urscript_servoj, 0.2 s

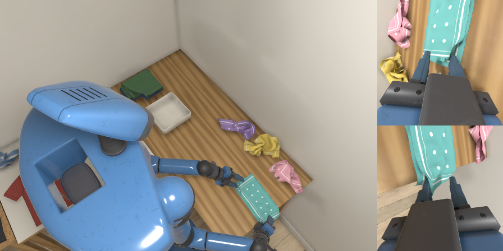R joints 46 -6 98 46 -78 -144, 450 -374 838, 67 32 -67, 72 -7 69, 40. L joints -42 1 90 0 -40 -65, 475 -142 839, 57 -52 -63, -71 7 -70, 40. Torso joints 713. Base. Camera -26 -515 2378, 28 44 -85, 80 -60 -5
servoj([0.8055, -0.1052, 1.7147, 0.8065, -1.3560, -2.5162]) # right
rq_move(147) # right
servoj([-0.7342, 0.0147, 1.5658, 0.0046, -0.6973, -1.1310]) # left
rq_move(147) # left
set_torso([0.713])
set_base([0.000, 0.000, 0.0000])

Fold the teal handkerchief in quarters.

servoj([0.8209, -0.1170, 1.7259, 0.8097, -1.3665, -2.5277]) # right
servoj([-0.7431, 0.0003, 1.5846, -0.0061, -0.7012, -1.1172]) # left
